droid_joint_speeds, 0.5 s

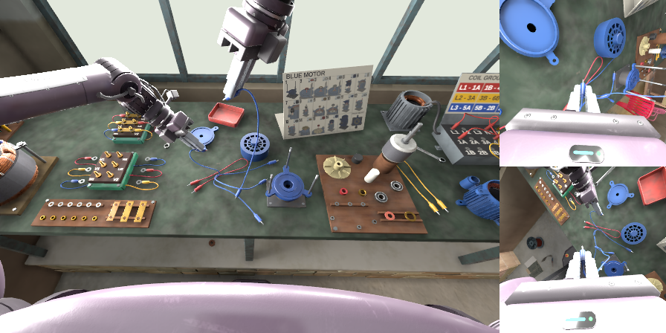R joints 138 18 -114 91 -50 56 -54, 465 46 359, -9 39 -91, 81 -50 -30, 9. L joints 101 46 -120 82 -48 41 -62, 549 181 90, -7 -59 -81, -28 -76 58, 9. Torso joints 637. Base. Head 2 55. Camera 128 4 589, 57 2 -82, 4 -100 0

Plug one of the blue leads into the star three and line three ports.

[0.25, -0.16, -0.07, -0.34, -0.14, 0.39, -0.09, 1.00, 0.00, 0.00, 0.00, 0.00, 0.00, 0.00, 0.00, 1.00, 0.000, 0.000, 0.000, 0.000, 0.00, 0.00]
